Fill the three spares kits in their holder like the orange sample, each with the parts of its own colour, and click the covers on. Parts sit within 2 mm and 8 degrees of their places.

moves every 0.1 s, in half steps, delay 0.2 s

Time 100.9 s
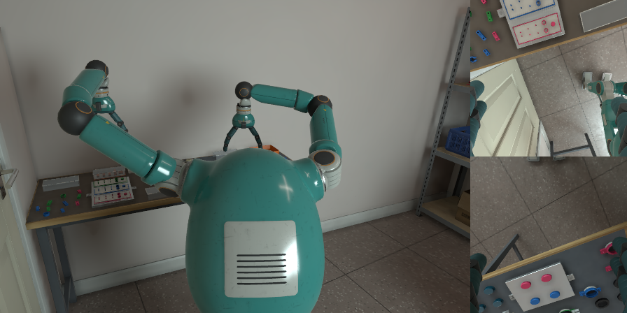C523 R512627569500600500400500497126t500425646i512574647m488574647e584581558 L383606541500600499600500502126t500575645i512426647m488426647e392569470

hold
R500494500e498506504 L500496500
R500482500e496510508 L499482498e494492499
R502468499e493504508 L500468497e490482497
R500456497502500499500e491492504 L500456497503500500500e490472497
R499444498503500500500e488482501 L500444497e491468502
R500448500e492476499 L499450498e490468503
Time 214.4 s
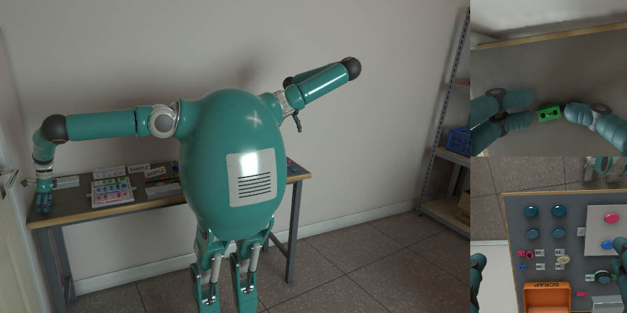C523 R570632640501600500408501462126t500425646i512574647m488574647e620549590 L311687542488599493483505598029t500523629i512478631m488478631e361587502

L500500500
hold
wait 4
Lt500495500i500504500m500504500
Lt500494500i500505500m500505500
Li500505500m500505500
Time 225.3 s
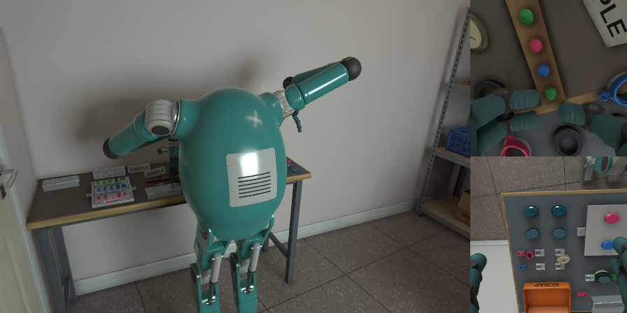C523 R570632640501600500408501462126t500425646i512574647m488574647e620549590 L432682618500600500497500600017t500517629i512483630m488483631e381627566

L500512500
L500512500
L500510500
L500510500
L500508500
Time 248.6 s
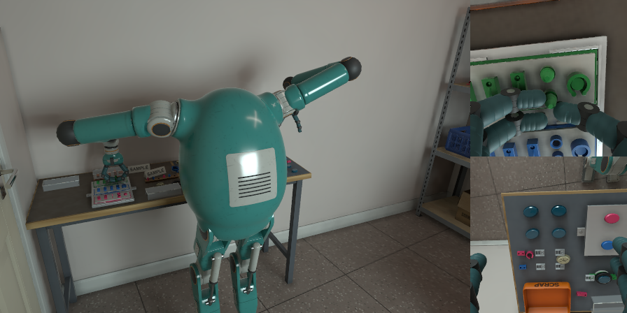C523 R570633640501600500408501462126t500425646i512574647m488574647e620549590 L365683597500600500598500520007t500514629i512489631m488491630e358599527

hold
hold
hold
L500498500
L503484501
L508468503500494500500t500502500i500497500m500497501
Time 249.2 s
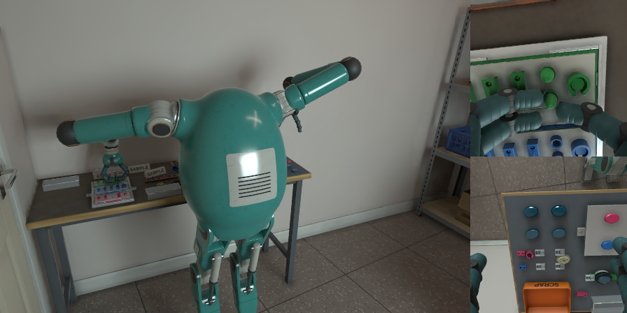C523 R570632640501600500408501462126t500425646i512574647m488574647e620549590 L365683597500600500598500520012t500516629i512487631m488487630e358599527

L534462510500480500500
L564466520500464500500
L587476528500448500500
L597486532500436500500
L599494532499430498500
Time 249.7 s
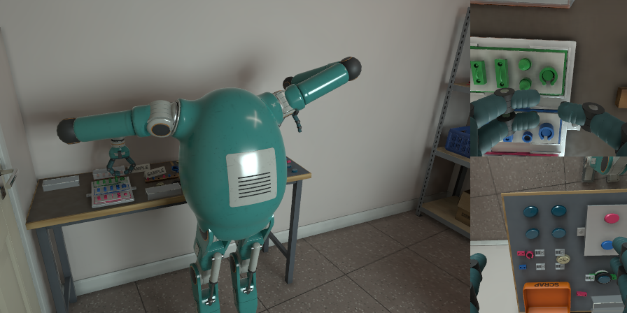C523 R570632640501600500408501462126t500425646i512574647m488574647e620549590 L375675600500600500592500539016t500517629i512484631m488484631e358597529

L601496531499426498500
L601500531500424500500
L601502531500426500500
L601504533499428498500
L599508532501434497500
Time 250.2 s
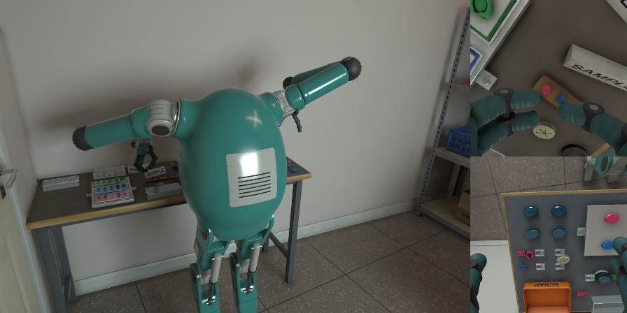C523 R570632640501600500408501462126t500425646i512574647m488574647e620549590 L403673609500600500547500588016t500517629i512484631m488484631e363609545

L587514528500446500500
L566520521500462500500
L539524512500478500500
L515526505500490500500
L503516501
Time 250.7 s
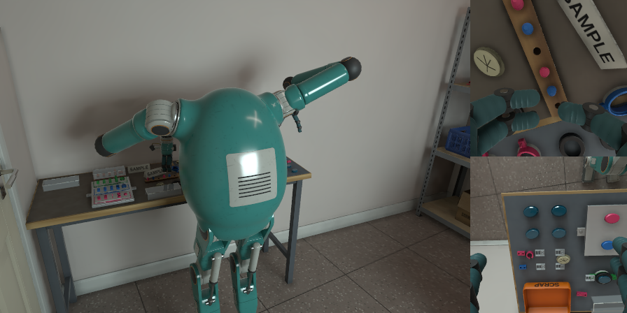C523 R570633640501600500408501462126t500425646i512574647m488574647e620549590 L425677616500600499500501600016t500517629i512484631m488484631e375623562

L499506498
hold
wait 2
L498502501
L499506503
L501508502
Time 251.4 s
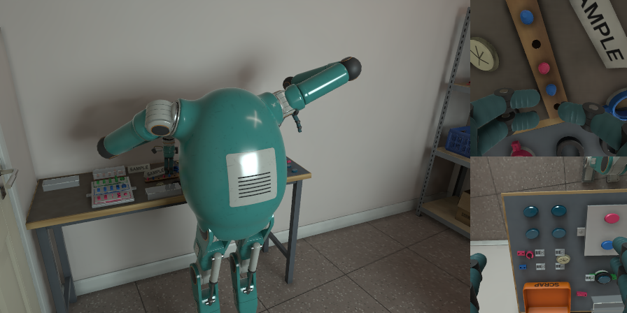C523 R570632640501600500408501462126t500425646i512574647m488574647e620549590 L426680616500600499498501600016t500517629i512484631m488484631e377625562

L500508500
L498508501
L498508501
L501508502
L501510502
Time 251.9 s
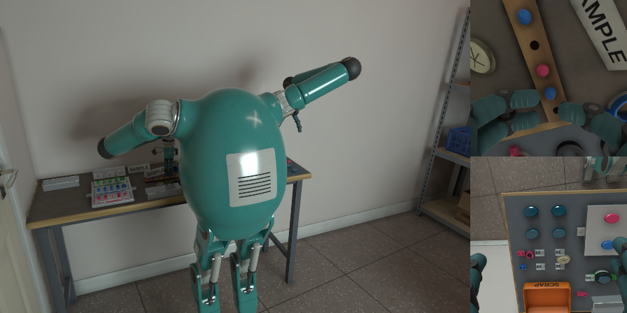C523 R570632640501600500408501462126t500425646i512574647m488574647e620549590 L426682617500600499498501600016t500517629i512484631m488484631e377626562

L500512500
L499512498
L500512500
L500512500
L500510500
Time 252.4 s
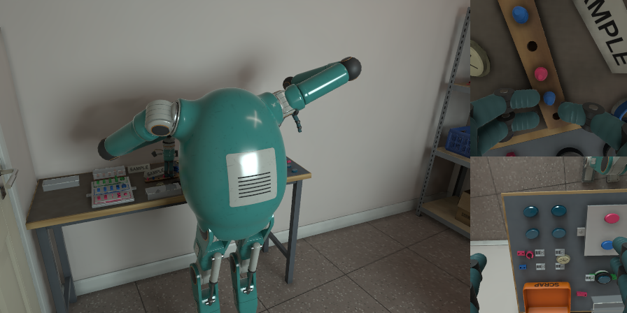C523 R570632640501600500408501462126t500425646i512574647m488574647e620549590 L426684617500600499498501600016t500517629i512484631m488484631e377627561

L500508500
L500506500
L500500500
hold
hold
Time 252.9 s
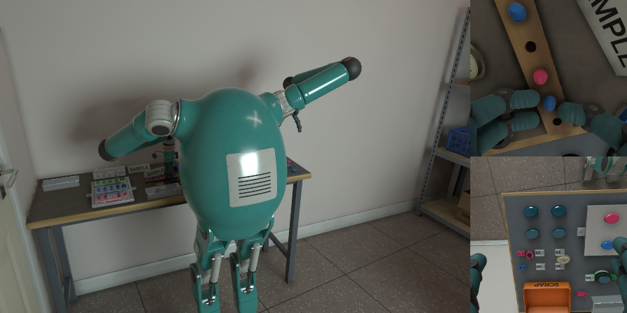C523 R570632640501600500408501462126t500425646i512574647m488574647e620549590 L426686617500600500498500600016t500517629i512484630m488484631e378627561

hold
Li500499500
hold
L500500500
L500498500
Lt500495500i500505500m500505500
Li500505500
Lm500505500
Lt500497500i500505500m500505500
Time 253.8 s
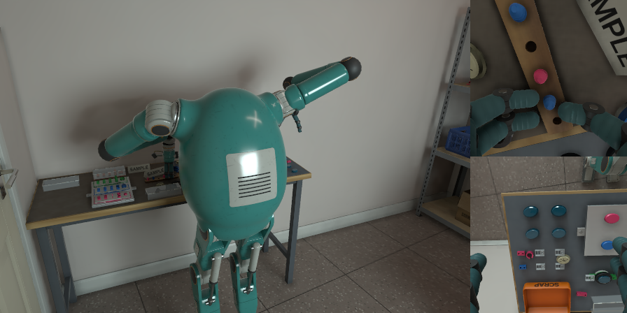C523 R570632640501600500408501462126t500425646i512574647m488574647e620549590 L426686617500600499498501600015t500517629i512484630m488485631e378627561

Lt500497500i500505500m500505500
Lt500497500i500505500m500505500
Lt500501500i500501500m500503500
Lt500500499i500501499m500500499
L500498500
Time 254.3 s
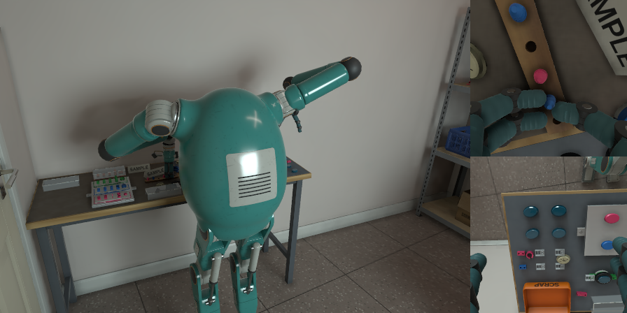C523 R570632640501600500408501462126t500425646i512574647m488574647e620549590 L426686617500600499498501600003t500512630i512490631m488492631e378627561

L500492500t500497499i500503499m500500499
L500484500m500501500
L500480500
L500480500
L500482500
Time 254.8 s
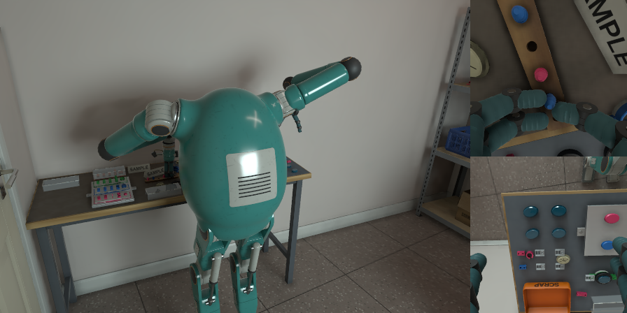C523 R570632640501600500408501462126t500425646i512574647m488574647e620549590 L426684617500600499498501600003t500512629i512490631m488493630e377627561

L500488500
hold
hold
L500500500
hold
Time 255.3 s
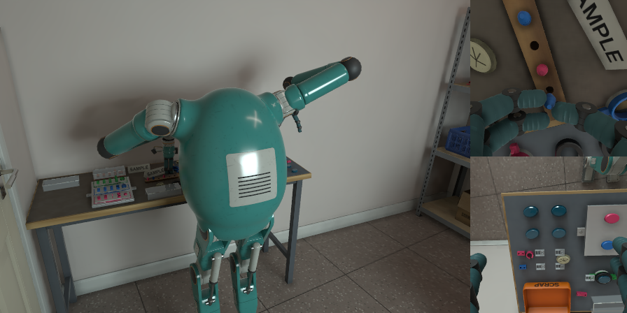C523 R570632640501600500408501462126t500425646i512574647m488574647e620549590 L426680617500600499498501600002t500511630i512490631m488494630e377625562

L497492499
L491480495500502500500
L475472486500508500500
L454472471500512500500
L434476459500516500500
L421482452500522500500
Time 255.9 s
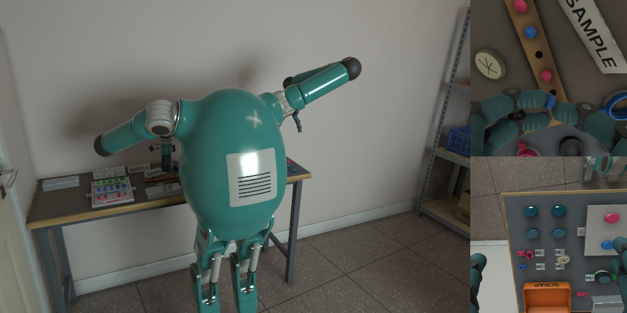C523 R570633640501600500408501462126t500425646i512574647m488574647e620549590 L422676615500600500502500600002t500511630i512490631m488494630e374623561

L414490451500526500500
L411496449500526500500
L413498449500526500500
L413500449500526500500
L410506448498526501500
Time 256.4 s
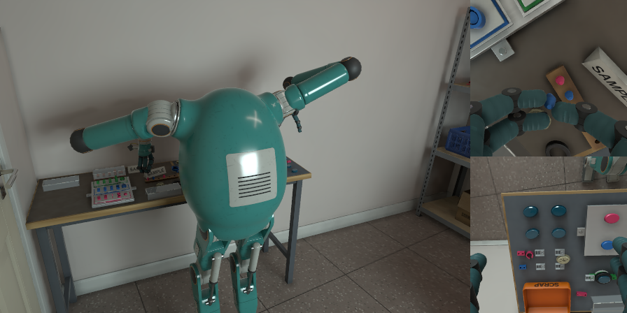C523 R570633640501600500408500462126t500425646i512574647m488574647e620549590 L399672601500600500523500597002t500511630i512490631m488494630e362610540

L411508449498524501500
L421512454500522500500
L436518463500516500500
L455522475500510500500
L478524489500506500500
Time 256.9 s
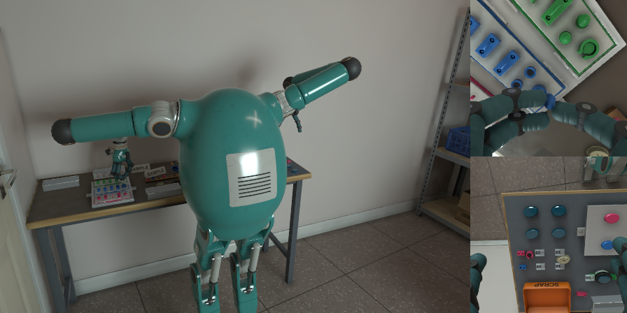C523 R570632640501600500408501462126t500425646i512574647m488574647e620549590 L377674588500600500544500590002t500511630i512490631m488494630e358595520

L494520496
hold
hold
hold
hold
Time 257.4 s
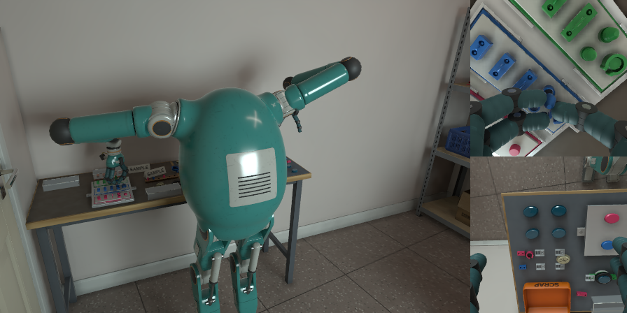C523 R570632640501600500408501462126t500425646i512574647m488574647e620549590 L372679585500600500548500588002t500511630i512490631m488494630e358594517

hold
L500504500
L500506500
L500508500
L500508500
L500508500
L498508501
